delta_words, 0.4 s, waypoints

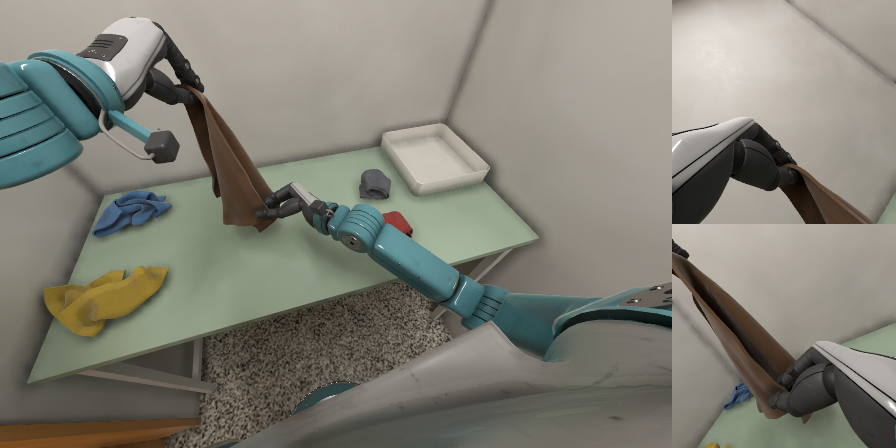R -158 386 340, -95 28 -12, -13 0 99, 0, tips 15 36 125, 21 50 125, 2 48 126. L -207 154 367, 6 70 71, -6 71 -70, 0, tips 14 -38 125, 21 -50 126, 5 -51 126. Base. Head -22 52. Camera 1356, 0 79 61, 100 0 0

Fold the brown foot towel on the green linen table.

R right 8 up 2 away 2 tipright 2t505537482i497477488m503488493 L left 2 down 2 near 4 tipnear 1 ccw 1t505467485i497521490m500511494 B501500500 E501500
